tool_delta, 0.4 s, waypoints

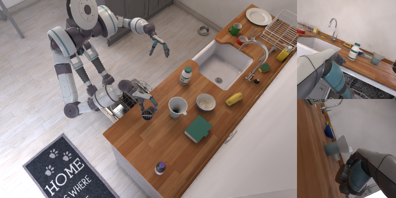R 81 1314 635, 32 62 -72, 87 -49 -4, 62, tips 22 15 153, 30 97 154, 6 98 154. L 162 1346 1189, -8 55 -83, -96 17 21, 119, tips 21 14 152, 30 -128 154, 6 -130 155. Base. Camera 2147, 5 87 49, 100 -5 0

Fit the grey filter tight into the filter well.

R590509425465480465485t501518498i500488498m500494499 L523489500493491514500t500500500i500498500m500500500 B500500500
